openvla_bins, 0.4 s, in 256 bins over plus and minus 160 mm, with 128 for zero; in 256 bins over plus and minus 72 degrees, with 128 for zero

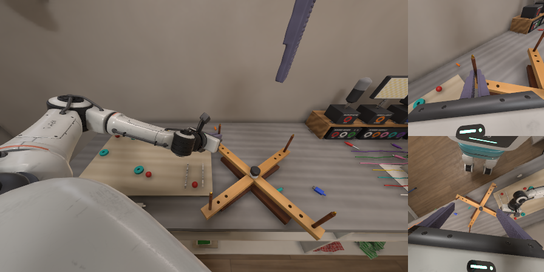R 170 -65 162, 0 76 64, -81 -37 44, 128. L 62 1 618, 48 -8 88, 83 36 -42, 8. Base. Head 36 40. Camera 528, 0 -76 -64

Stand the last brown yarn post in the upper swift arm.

128 128 128 128 128 128 255 128 132 132 128 129 127 1 128 128 128 128 128
